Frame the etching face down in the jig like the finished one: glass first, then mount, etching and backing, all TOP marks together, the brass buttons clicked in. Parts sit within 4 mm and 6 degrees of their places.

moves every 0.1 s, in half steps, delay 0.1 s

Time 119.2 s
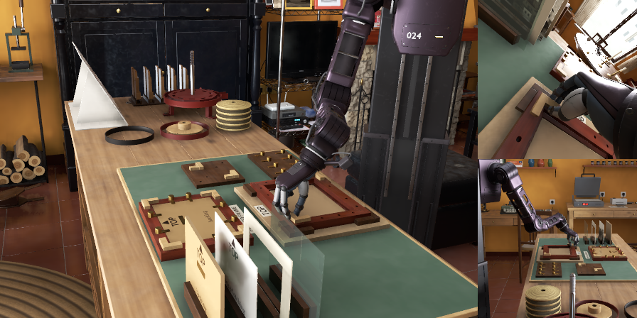C521 R531629505499600495406498466010t512527604i520549606m505549605r492536547l482535543e565584583

Rt500498500i500502500m500502500
Rt500497500i500504500m500504500
Rt500494500i500509500m500507500r500499501l500500501
Ri500508500
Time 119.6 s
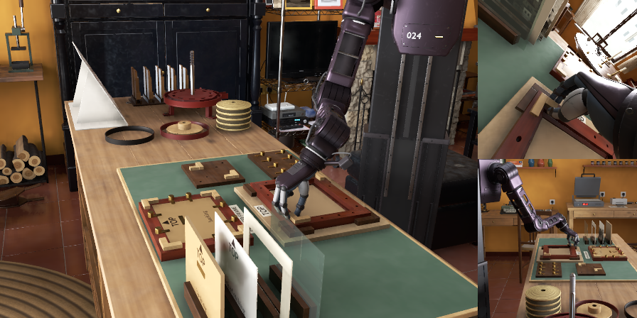C521 R531629505499600495406498466021t512522605i520555606m505555605r492535547l481535543e565584583

Rt501498500i500504500r500500504l500498504
Rr500499504l501497504
Rr500499506l501498504
R502498501t500501500l501500503
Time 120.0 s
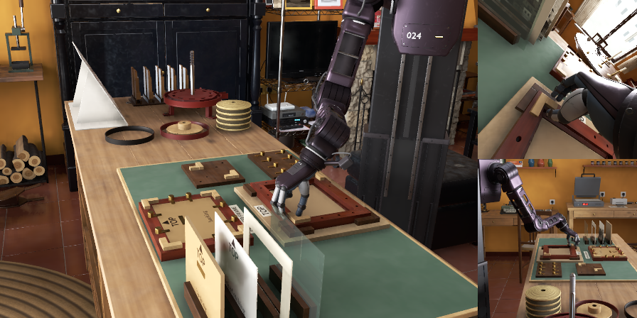C521 R531629505499600495406498466024t513521605i520557606m505557605r492534553l482532548e565584583

R502496501r500500504
R502490501r500500502l500500501
R502486501l500500501
R502478501
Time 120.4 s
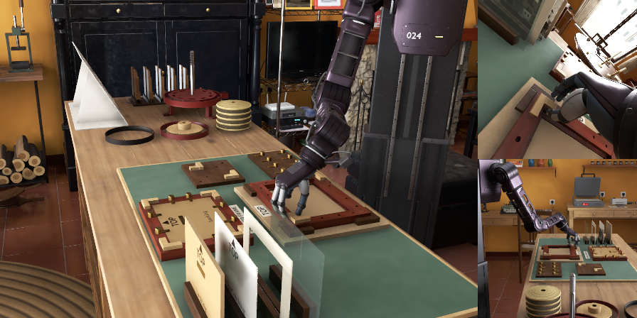C521 R531628505499600495406498466023t513521605i520557606m505557605r492534555l482533549e565584583

R494474504
R475474516
R451480531
R421488548e449494541
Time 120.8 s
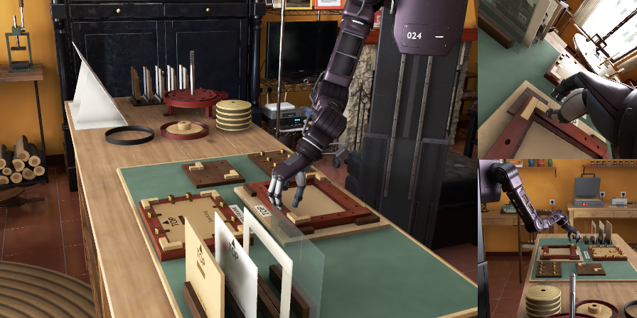C521 R526623508499600495406498466023t513522605i520557606m505557605r492534555l482533550e562584586

R402494560e439490550
R388496568e436484554
R386498574500506500500
R387498583500524500500
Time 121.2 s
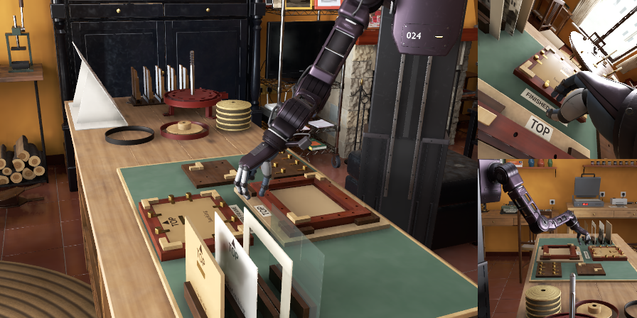C521 R502623523500600495405498469023t513522605i520557606m505557605r492534555l482533550e550581596

R398498589502546501500
R411498593502564501500
R422498598504574501500
R436496596502578501500e526508463
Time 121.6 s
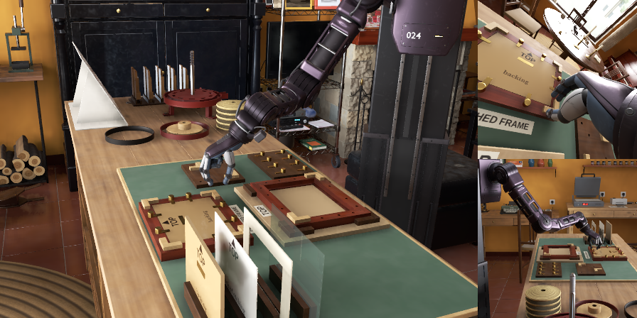C521 R486622539498600496400498505023t513522605i520557606m505557605r492534555l482533550e546579599

R448496598503580499500e556514427
R465502602503580497500e560506409
R475504606505580498500e535486415
R478504609505580498500e508472431
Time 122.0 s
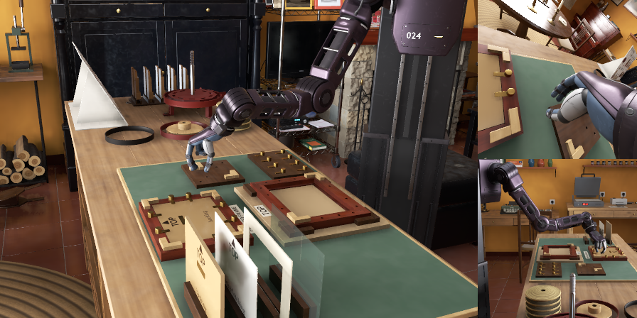C521 R476622560498600498417500556023t513522605i520557606m505557605r492534555l482533550e555580584

R480504610505578498500e484466450
R481506612503572497500e467464469
R483510600503560499500e458466487
R487522583503546499500e458470500
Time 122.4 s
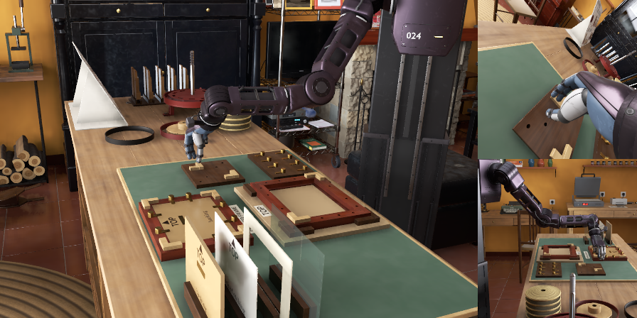C521 R471624581500600499453501588023t513522605i520557606m505557605r492534555l482533550e550573578

R492532559503530499500e463476504
R497534531502514501500e473482503
R501528509e485488501
R503516499e491490497
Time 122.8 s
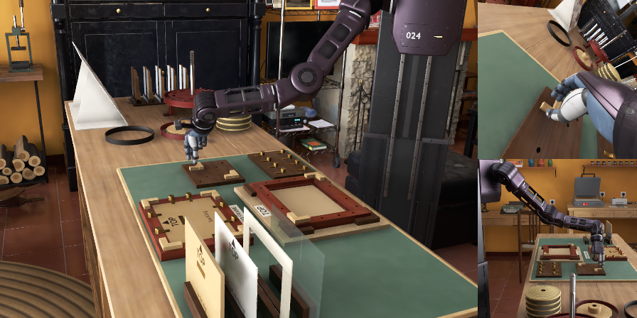C521 R470630589500600500465500594023t513522605i520557606m505557605r492534555l482533550e545570578

Re493494495
hold
hold
R502502501
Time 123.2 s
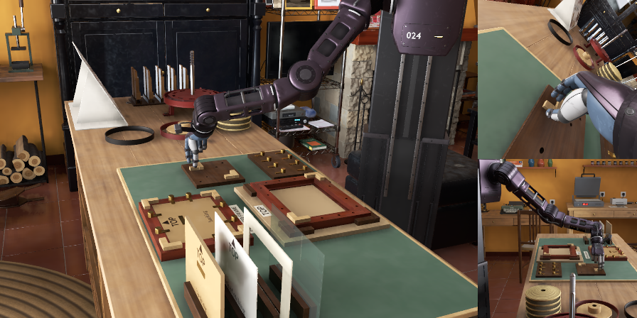C521 R470631589500600500465500594023t513522605i520557606m505557605r492534555l482533550e544569577

R503504499
R503508499500498500500
R504512499
R504514501
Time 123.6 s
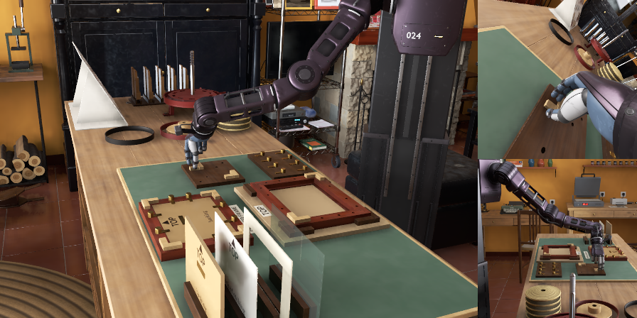C521 R470633589500600500464500593023t513522605i520557606m505557605r492534555l482533550e544569578

R502510501
R502506501
hold
hold
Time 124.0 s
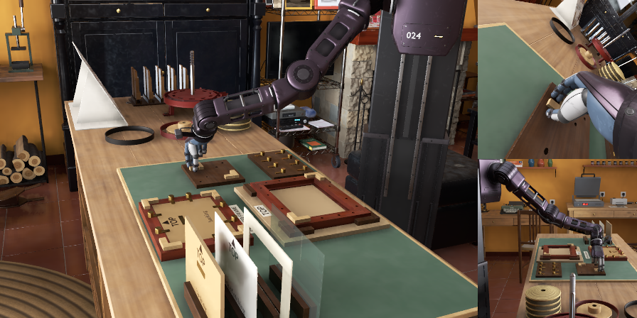C521 R470635589500600500465500594023t513522605i520557606m505557605r492534555l482533550e543569579

Rt500505500i500493500m500495500
hold
Rt500505500i500492499m500495500
Rt500505500i499491499m500495500
Rt500500499i499492499m500495500
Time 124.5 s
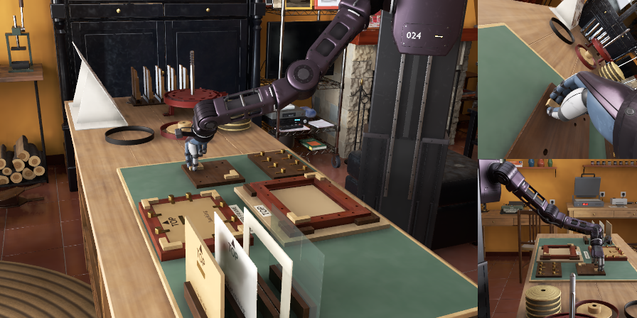C521 R470634589500600500465500594013t513526605i520551606m505552605r492534555l482533550e543569579

Rt500499500i500499500m500494500
Rt501506499i499496499m500498499
Rt501512497i499495498m500498498r500500498l500500499
Rt501517495i499493497m499497497l500500498
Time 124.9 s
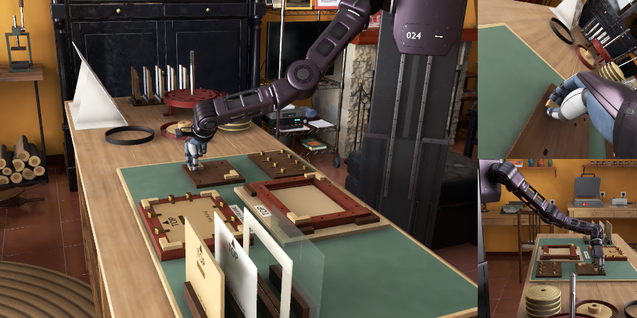C521 R470634589500600500465500594011t513525605i520549606m506549606r492534555l482533550e543569579

Rt501515495m499496497r500500497
Rm499494497l501500498
Rt502513496i498492497m500494498r500500498l501501498
Rr500500498
hold
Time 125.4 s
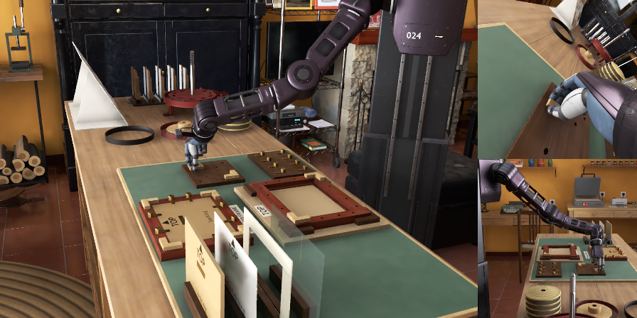C521 R470635589500600500465500594009t512527604i520549606m505550605r492534551l483534546e543569579

Rr500500498l500500498
hold
Rr499500498l500500498
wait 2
R504494501r500501499l500501499
R503486499
R503478499
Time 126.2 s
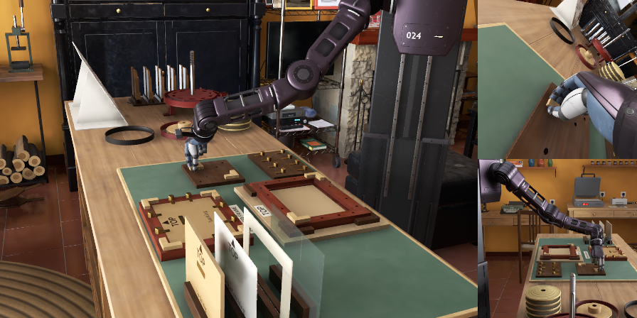C521 R470634589500600500465500593009t512527604i520549606m506550605r492535548l482535543e543569578

R505468498500498500500e514496479
R510454497500494500500r500501499
R521452488500480500500
R535462479500456500500
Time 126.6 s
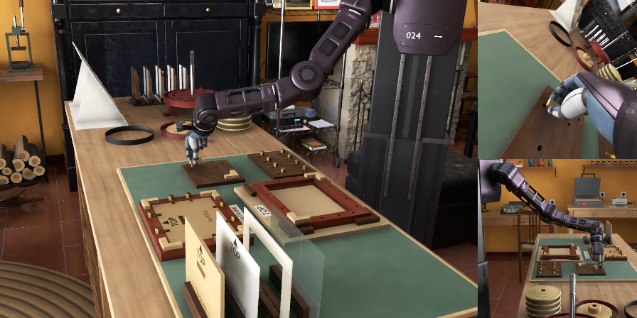C521 R471627588500600500462500592009t512527604i520549606m506550605r492535547l482535543e549570573

R544476471500436500500
R549484469501426503500
R548490468501422503500
R546496472500422500500
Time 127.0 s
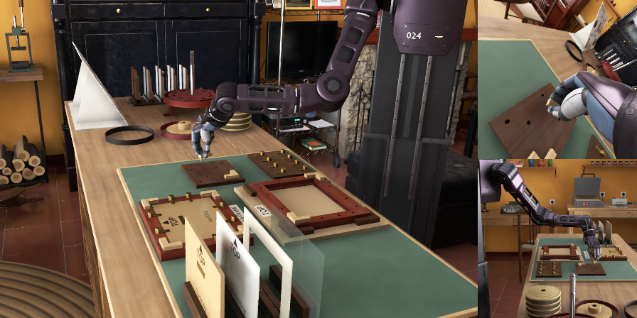C521 R479623582499600500426500568009t512527604i520549606m506550605r492536547l482535543e568578570

R542498473500422500500e558548557
R541500474500420500500e546558595
R541500474500420500500e529558625
R541500474500420500500e513544624
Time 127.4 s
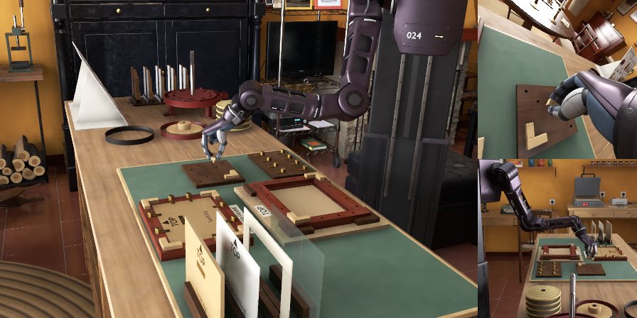C521 R487622577499600500402499520009t512527604i520549606m506550605r492536547l482535543e577588586

R542502473501420498500e504530608
R539502474501420498500e494518593
R537500475500422500500e477508606
R537500475498420499500e456496629
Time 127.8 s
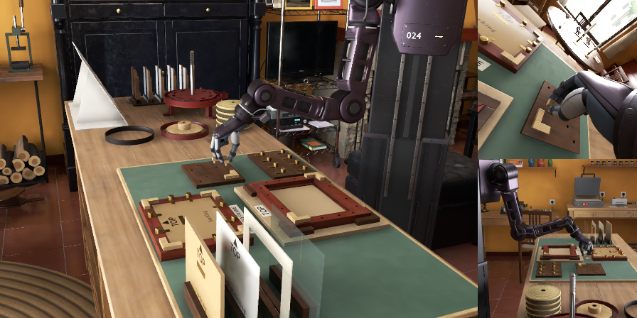C521 R495622571499600500406499466009t512527604i520549606m506550605r492536547l482535543e577592607

R539500476499422497500e437482633
R539502476501420498500e434474608
R539502476501420498500
R539502474501422498500
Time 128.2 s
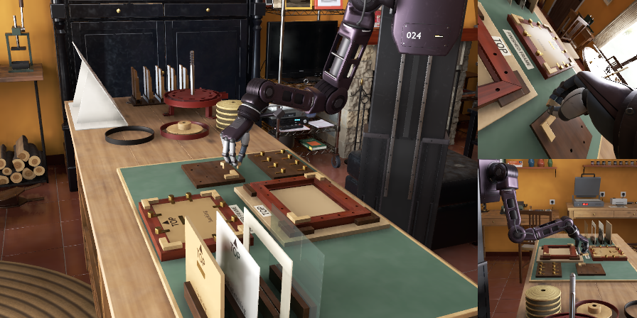C521 R502622566499600500437500422009t512527604i520549606m506550605r492536547l482535543e566588628

R540500472500422500500
R540500472500422500500e435464528
R540502472501424498500e429460519
R540504472501430498500e434464506
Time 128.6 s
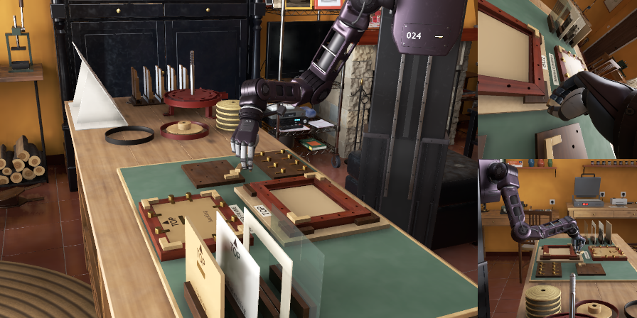C521 R511622560499600500486499401009t512527604i520549606m506550605r492536547l482535543e554582634

R537508473501438498500e437464499
R532510475500448500500e448470490
R523512483500460500500
R515512488500472500500
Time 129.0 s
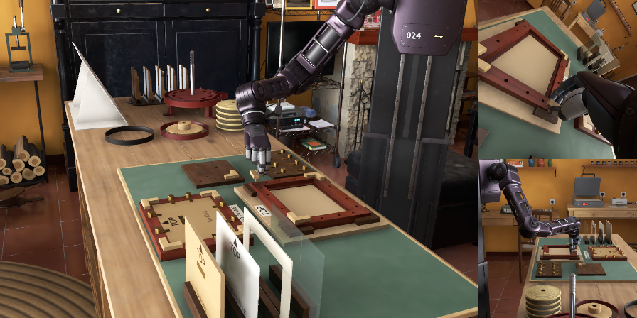C521 R518624555500600499527499404009t512527604i520549606m506550605r492536547l482535543e545577632

R508510495502482501500
R505506498502490501500
hold
hold
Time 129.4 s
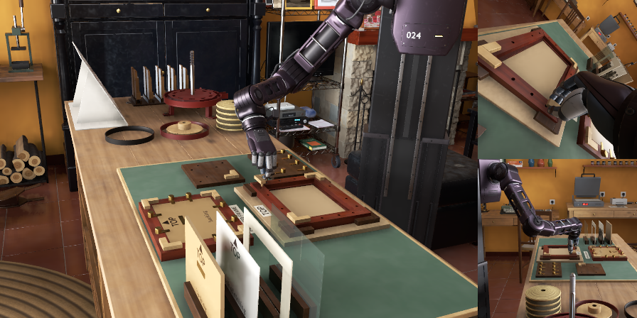C521 R520626554500600500538500408009t512527604i520549606m506550605r492536547l482535543e543576630

R501500498
hold
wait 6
R501500498498502499500
R501500498496506499500
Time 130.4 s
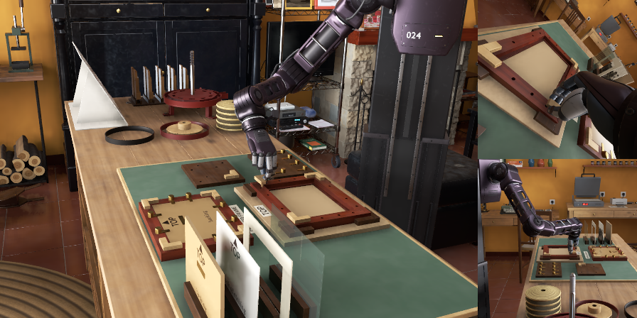C521 R520626554500600500538500407009t512527604i520549606m506550605r492536547l482535543e543576630

R501500498497508497500
R501502498
R501504498
R503508499
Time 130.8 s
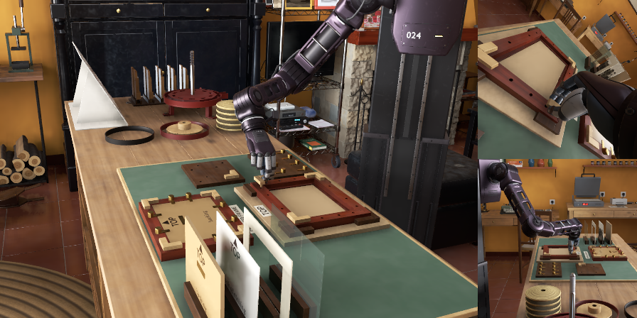C521 R519627554502600498534498406009t512527604i520549606m506550605r492536547l482535543e544577630

R503510499
R502512501
R503512499
hold
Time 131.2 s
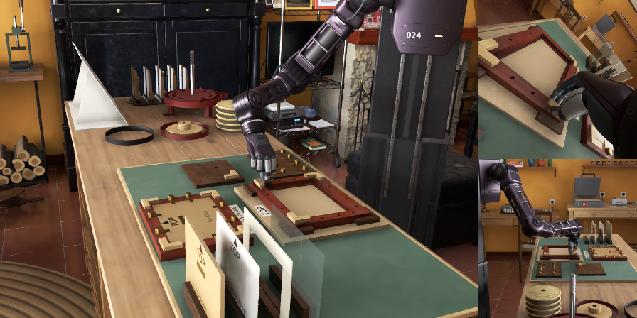C521 R519629554502600498534498406009t512527604i520549605m506550605r492536547l482535543e545577630

R501502498
hold
hold
Rt501508498i500496499m500496498
Rt500501500i500499500m500499500
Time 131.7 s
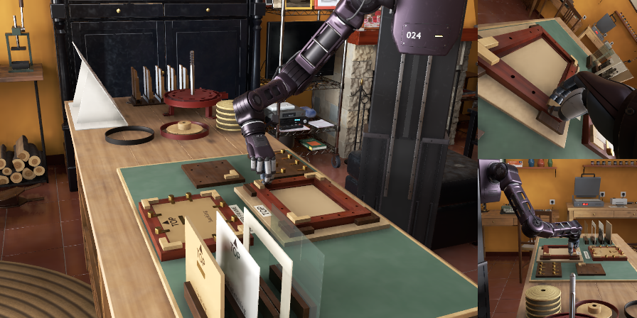C521 R519629554502600498534498406009t512527604i520549605m506550605r492536547l482535543e545577630

Rt500498500i500502500m500502500
Rt500496500i499504500m500504500
Rt500494500i500508500m500507500r500500501l500500501
Rr500498503l500499503
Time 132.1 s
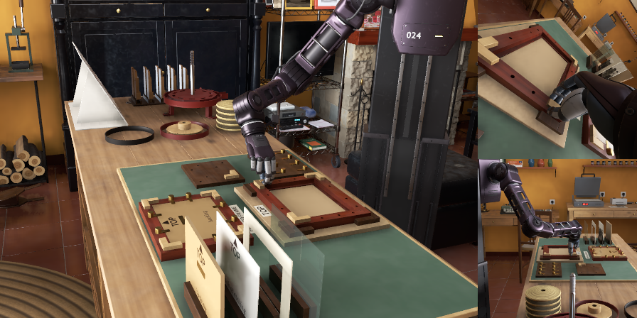C521 R519629554502600498534498406016t512524605i520552606m506553605r492536547l482535543e545577630

Rt500498500i500504500r500499505
Rr500499503l500499504
Rt500501500r500500502
Rr500500502l500500502
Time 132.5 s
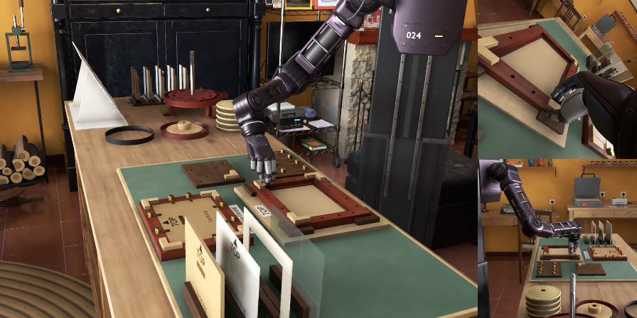C521 R519629554502600498534498406024t512521605i520557606m506557606r492534552l482534548e545577630

R503496499
R503492499r500500502l500500501
R502486501r500500502
R502480501
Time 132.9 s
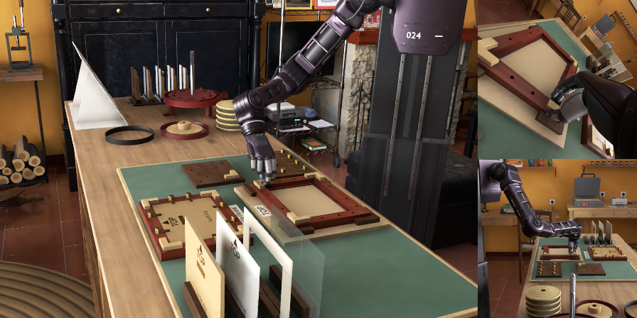C521 R519627554501600498534498406023t512521605i520557606m506557606r492534554l481534549e545577630

R496476505l501499501
R481476517r500500501
R462480535502500501500
R439486552501500503500e465462528
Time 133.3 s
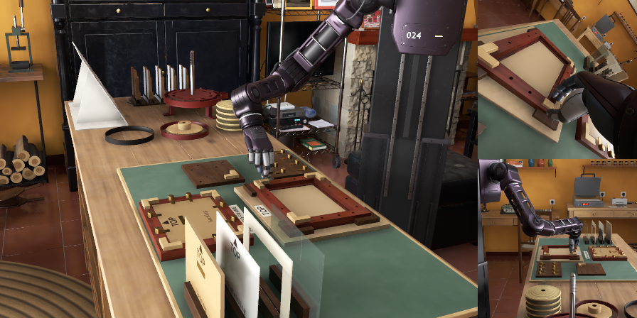C521 R515623557501600498534498406023t512521605i520557606m506557606r492534555l482533550e542575633

R424496564e461458526
R419502566501500503500e467466514
R427512561
R445526546504500501500
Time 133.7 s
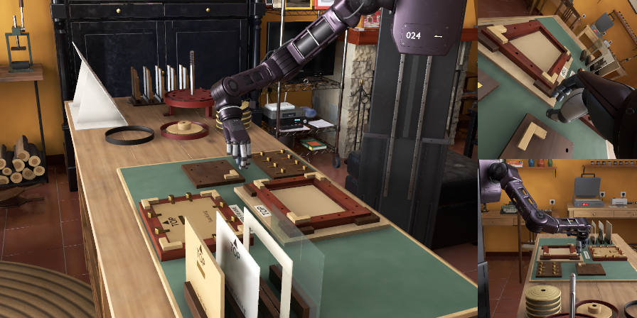C521 R500624570500600499534499406023t512521605i520557606m506557606r492534556l482533550e536568636

R466534530
R485536514
R496528505
R500516500
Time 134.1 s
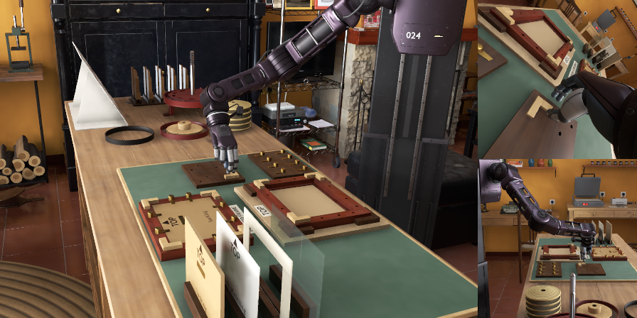C521 R495630574500600500534500406023t512521605i520557606m506557606r492534556l482533550e535568633

hold
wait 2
R503502497
R503506497
R503510497
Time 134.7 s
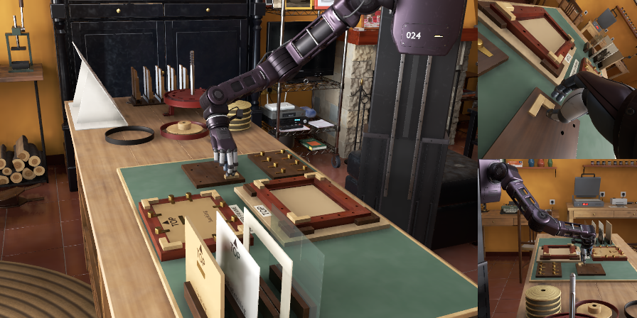C521 R495632574500600500534500406023t512521605i520557606m506557606r492534556l482533550e535569632

R503514499
R502514501
R502512501
hold
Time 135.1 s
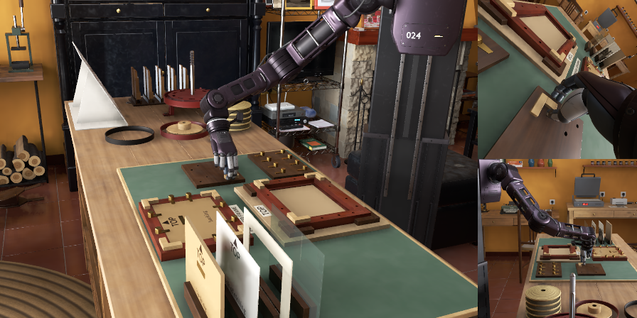C521 R495634574500600500534500406023t512521605i520557606m506557606r492534556l482533550e536570631

R503504499
hold
Rt500506500i500494500m500494500
hold
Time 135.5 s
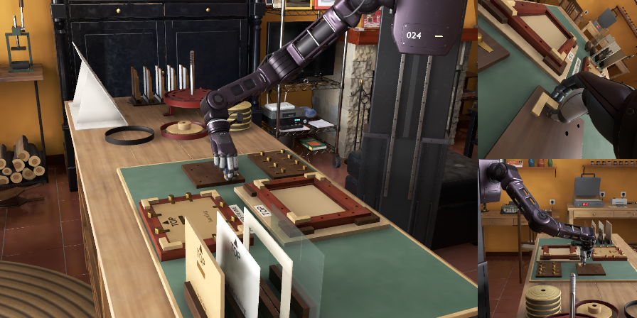C521 R495634574500600500534500406023t512521605i520557606m506556606r492534556l482533550e536570630

Rt500507500i500493500m500494500
R502506501t500506500i500491499m500494500
Rt500501500i500491499m500494500
Rt500501499i499490498m500499499
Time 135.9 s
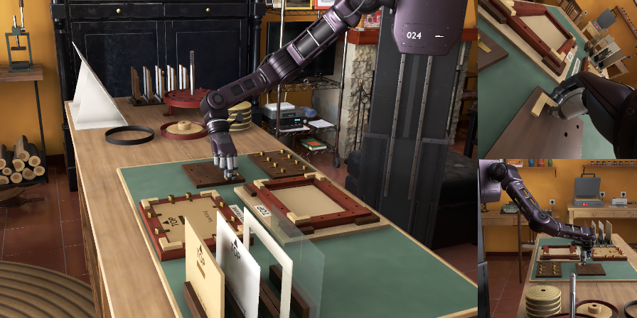C521 R495634573500600500534500406011t512526605i521551606m506550606r492534556l482533550e536570630

Ri499493499
Rt501509498i499497499m499495498
Rt501514496i499496498m499493498r500500498l500500498
Rt502518495i498494497m499492498
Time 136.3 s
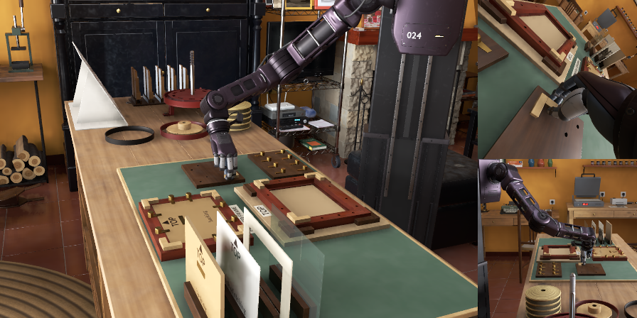C521 R495634573500600500534500406010t512526605i520549606m505549606r492534555l482533549e536570630

Ri498492497r500500497l501500498
Rt501515496m500492497l501500498
Rr500500498
hold
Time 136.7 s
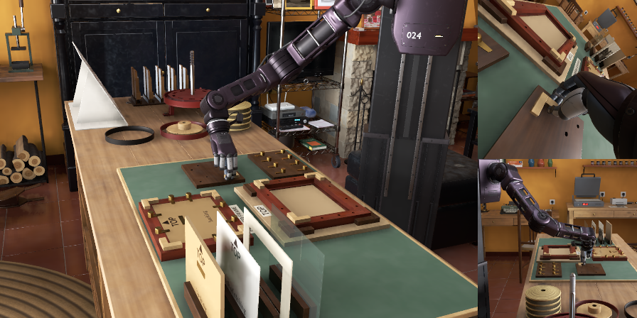C521 R495634574500600500534500406009t512527605i520549606m506549606r492534552l483533547e536570630

Rt501515495r500500498l500500498
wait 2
R502500501r500500498l500501498
R502496501
R502486501
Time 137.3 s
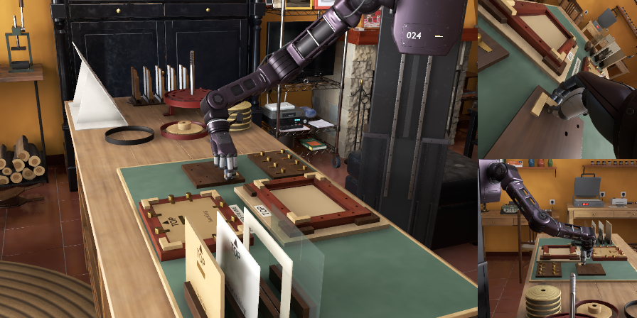C521 R495634574500600500534500406009t512527605i520549606m506549606r492534549l482534544e536570631

R504474499r499501499l500501499
R510458495
R521448484
R550454461500498500500r500501499l500501500
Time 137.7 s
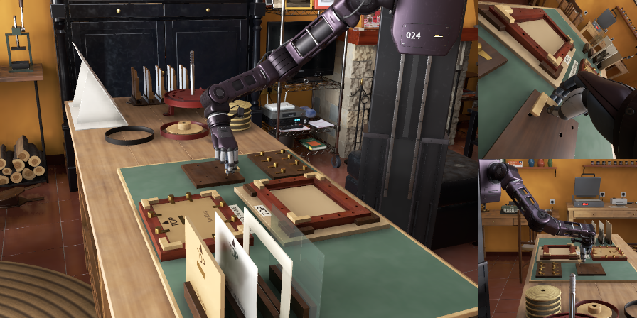C521 R497627573500600500534500406009t512527605i520549606m506549606r491534548l482535543e535568635

R579466433
R603484416
R610494408
R615500405498498499500
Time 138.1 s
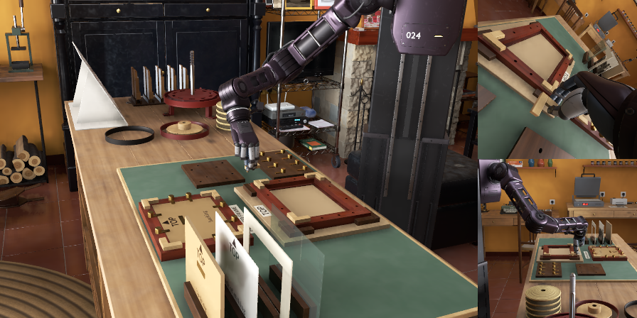C521 R515623558499600501535501406009t512527605i520549606m506549606r492535547l482535543e539571634

R612498406
R614498407
R612500406500498500500e539542433
R615500405e547542423
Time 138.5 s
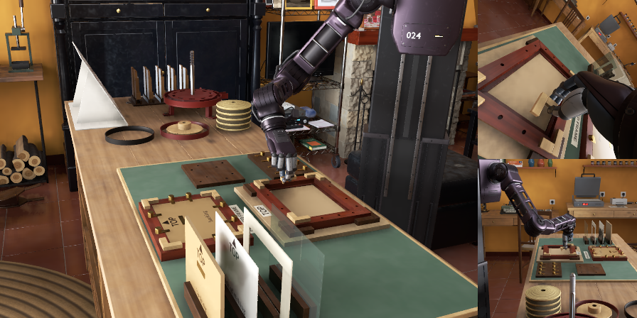C521 R537623539499600500536501407009t512527605i520549606m506549606r492535547l482535543e545579623

R612500408e549538422
R606500413e549530424
R599500419498498499500i499493498m499491496r500501499e550524425
R582502432
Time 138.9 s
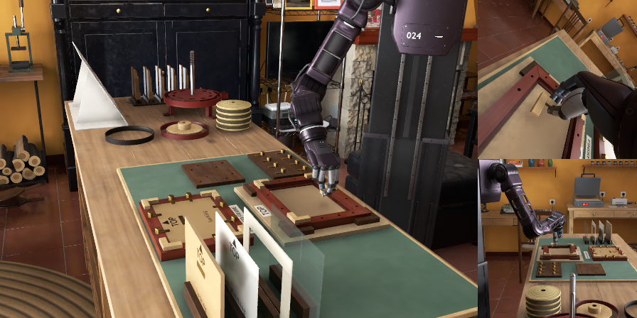C521 R558623522499600500537501407009t512527605i520549606m506549606r492535547l482535543e555585607

R571508445
R548514462
R530518477
R514512490
